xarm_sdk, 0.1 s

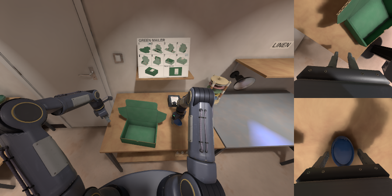R 532 -348 17, 0 -1 -100, 36 -93 0, 93. L 515 216 169, -5 -17 -98, -88 -46 13, 30. Base. Camera 57 -11 768, 73 -10 -68, -13 -99 0
right.set_servo_cartesian([531.9, -347.9, 17.1, 179.8, 0.2, 21.0])
right.set_gripper_position(720)
left.set_servo_cartesian([514.8, 215.6, 168.8, 172.6, -7.2, -61.3])
left.set_gripper_position(235)
base.move(0.0, 0.0, 0.0)

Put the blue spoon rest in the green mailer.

right.set_servo_cartesian([531.3, -347.2, 15.3, 179.8, 0.2, 21.0])
left.set_servo_cartesian([514.6, 215.6, 168.7, 172.6, -7.2, -61.3])
